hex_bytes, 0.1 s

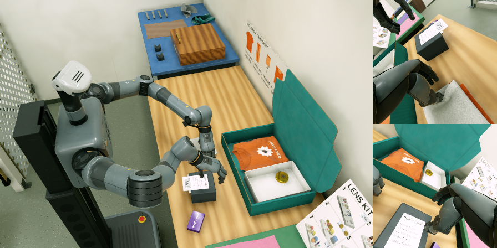R 40 1065 795, -1 100 0, 100 1 -5, 59, tips 17 9 123, 27 84 125, 6 85 125, -16 85 121. L 16 1170 1007, -6 98 18, -24 -19 95, 31, tips 17 -23 124, 26 -71 125, 6 -71 125, -15 -71 121. Base. Camera 1214, -4 69 72, 100 6 0

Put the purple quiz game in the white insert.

80080080080080080060C8008008008008008008008008008008008008007F97D6853800804A67800800800800800800800800800800800800800800800
